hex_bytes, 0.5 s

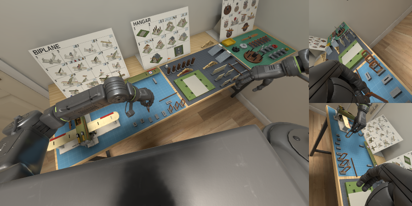R 383 379 275, 0 100 0, -95 0 30, 50, tips 13 8 104, 20 70 105, 5 70 105, -8 34 55, -18 33 50. L -33 478 248, 1 100 2, -88 2 -48, 0, tips 13 -33 104, 20 -45 106, 6 -46 105, -9 -36 47, -18 -35 43. Base. Head -12 62. Camera 1424, 0 88 47, 100 0 0

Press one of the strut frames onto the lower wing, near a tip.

8008008008008008006068008008008008008008008008008008008008008008005BEDAF5BC8277DC7DFFFF800800800800800800800800800800800800800800800800800800800800
